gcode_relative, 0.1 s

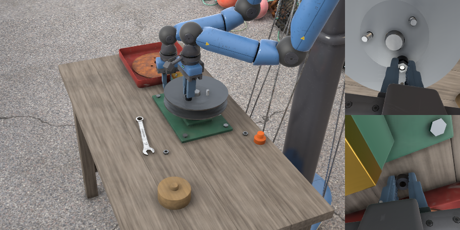R 397 -277 16, 0 0 -100, 98 -19 0, 22. L 423 -18 142, 0 0 -100, -2 100 0, 16. Base. Camera 980 1178 994, -31 -75 -58, -93 38 1

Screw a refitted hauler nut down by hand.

T1 G91 G1 X0.0 Y0.0 Z0.0 A0.0 B0.0 C0.0 S0.0
T2 G91 G1 X0.0 Y0.0 Z-0.3 A0.0 B0.0 C-6.5 S27.1
